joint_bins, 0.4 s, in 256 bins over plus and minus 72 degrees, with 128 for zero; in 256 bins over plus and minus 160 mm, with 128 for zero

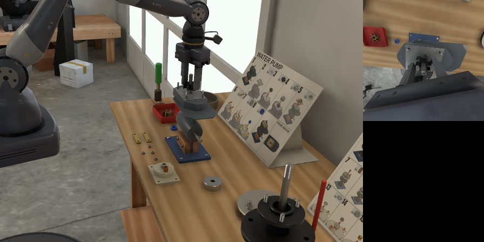R joints 18 42 64 0 74 -29, 567 -170 240, -1 0 -100, 19 -98 0, 45. Torso joints 501. Base. Camera -101 -1210 700, 47 77 -43, 86 -51 4

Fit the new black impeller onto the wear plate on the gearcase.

128 128 129 128 127 128 88 128 128 128 128
